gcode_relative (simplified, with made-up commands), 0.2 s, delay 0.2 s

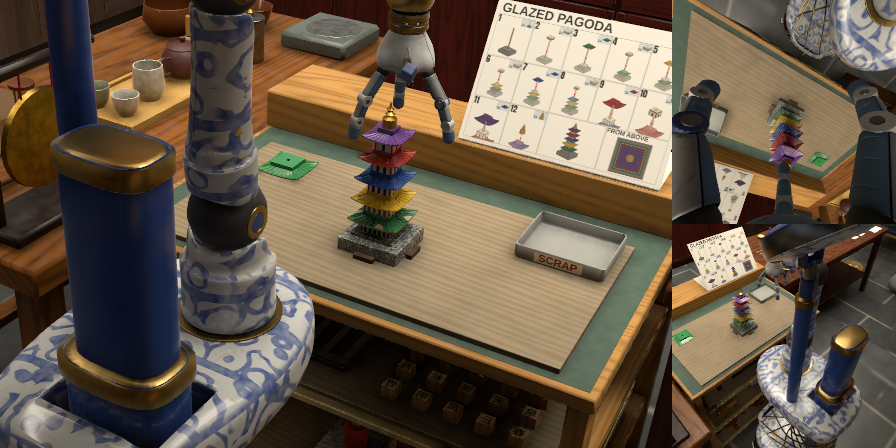R 349 -120 1145, 0 0 -100, 2 100 0, 142, tips 0 -82 147, 71 41 147, -71 41 147. Base. Camera -944 -722 1777, 76 42 -50, 50 -87 4

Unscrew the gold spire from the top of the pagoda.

G91 G1 X15.5 Y9.4 Z3.5 A-0.1 B0.1 C-21.7 S120.5
M100 (thumb) 0.0 4.7 -0.2
M100 (index) -5.2 -2.8 -0.2
M100 (middle) 4.7 -2.8 -0.2
